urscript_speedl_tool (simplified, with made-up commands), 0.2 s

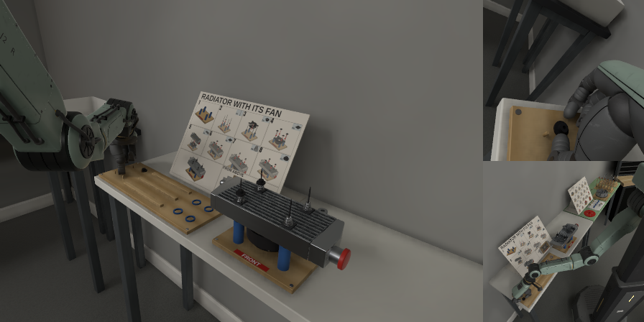R -387 446 931, 0 100 0, -32 0 95, 13, tips 22 34 129, 23 79 130, 8 53 90, -13 48 80. Base. Camera 445, 1 39 92, 100 -4 0

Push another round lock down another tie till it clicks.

speedl(in_tool([0.000, -0.002, 0.005, 0.00, 0.00, 0.00]), a=5)
rq_move(225)
set_thumb([0.000, 0.000, 0.000])
set_index([0.000, 0.000, 0.000])
set_middle([0.000, 0.000, 0.000])
set_ring([0.000, 0.000, 0.000])
set_base([0.000, 0.000, 0.00])
